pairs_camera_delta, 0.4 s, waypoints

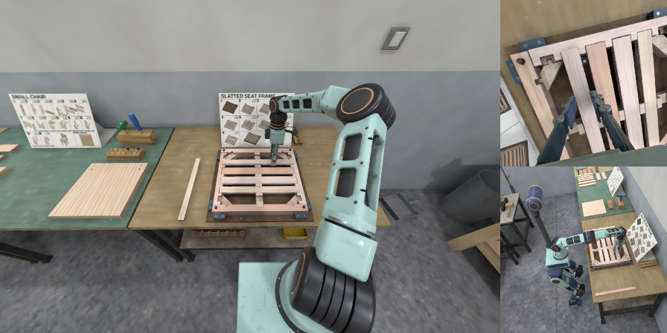R 117 -38 852, -1 75 66, 1 66 -75, 33. Base. Head 0 49. Camera 688, 0 -66 -75

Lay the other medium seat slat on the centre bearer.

position x=+1 y=+0 z=+4 rotation rx=+3.8 ry=+0.6 rz=-0.3 grip=-9 | base forward=+0 left=+0 turn_left=+0.0 | head pan=+0.0 tilt=-0.1
